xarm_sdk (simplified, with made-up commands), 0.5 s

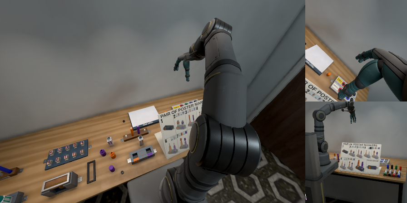R 410 -177 478, 0 0 -100, 100 0 0, 81, tips 13 -10 103, 20 89 104, 5 90 105. Base. Camera 16 128 763, 67 -27 -69, -38 -93 0
arm.set_servo_cartesian([410.0, -176.6, 478.4, 180.0, 0.0, 90.0])
arm.set_gripper_position(850)
arm.move_thumb(12.6, -10.3, 103.3)
arm.move_index(19.8, 88.9, 104.3)
arm.move_middle(5.5, 89.6, 105.3)
base.move(0.0, 0.0, 0.0)

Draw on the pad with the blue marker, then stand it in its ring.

arm.set_servo_cartesian([409.9, -177.4, 478.3, 179.9, 0.1, 90.0])
arm.move_index(19.8, 89.0, 104.3)
base.move(29.8, -136.9, 0.0)
